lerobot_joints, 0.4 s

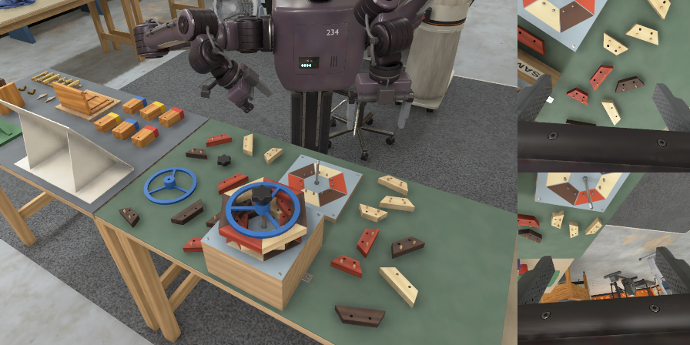R joints 107 70 -80 114 -78 48 64, 399 -162 303, -12 67 -74, -99 -1 15, 110. L joints 142 15 -126 88 -75 50 153, 503 97 309, 0 0 -100, 0 100 0, 110. Torso joints 709. Base. Camera 1264 -133 822, -75 -6 -65, -3 100 -5
{"right_j1.pos": 106.7, "right_j2.pos": 69.6, "right_j3.pos": -79.9, "right_j4.pos": 114.5, "right_j5.pos": -78.3, "right_j6.pos": 48.3, "right_j7.pos": 63.7, "right_grip.pos": 100, "left_j1.pos": 142.3, "left_j2.pos": 14.8, "left_j3.pos": -126.2, "left_j4.pos": 87.8, "left_j5.pos": -74.5, "left_j6.pos": 50.4, "left_j7.pos": 153.4, "left_grip.pos": 100, "t1.pos": 709.2, "forward.pos": 0.0, "left.pos": 0.0, "turn_left.pos": 0.0}

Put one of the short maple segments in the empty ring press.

{"right_j1.pos": 123.7, "right_j2.pos": 60.2, "right_j3.pos": -99.8, "right_j4.pos": 114.6, "right_j5.pos": -77.3, "right_j6.pos": 45.8, "right_j7.pos": 51.6, "right_grip.pos": 100, "left_j1.pos": 142.3, "left_j2.pos": 14.8, "left_j3.pos": -126.1, "left_j4.pos": 87.9, "left_j5.pos": -74.5, "left_j6.pos": 50.3, "left_j7.pos": 153.5, "left_grip.pos": 100, "t1.pos": 709.6, "forward.pos": 0.0, "left.pos": -0.1, "turn_left.pos": 0.0}
